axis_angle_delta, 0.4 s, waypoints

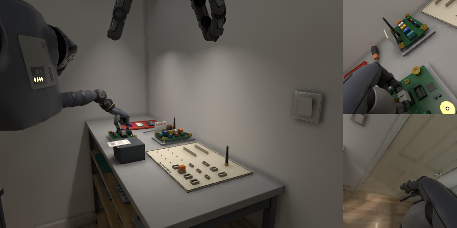R 399 -271 453, 0 0 -100, 100 0 0, 96, tips 15 -12 123, 21 106 124, 4 106 125, -13 107 122, -28 104 102. L 208 640 59, 2 0 -100, -93 -38 -2, 7, tips 15 -31 124, 15 -62 125, 7 -45 63, -10 -43 56, -22 -42 51. Base. Camera 390 -574 414, 6 97 -21, 100 -6 0

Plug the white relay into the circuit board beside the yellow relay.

right position: 0.0 0.1 0.0
left position: -0.2 0.0 -1.0; rotation: -0.51 0.73 0.45 1.1; gripper: 0.0; thumb: 0.4 -3.5 -1.7; index: 0.7 3.6 -1.9; middle: 0.0 0.0 0.0; ring: 0.0 0.1 0.1; little: 0.0 0.0 0.0
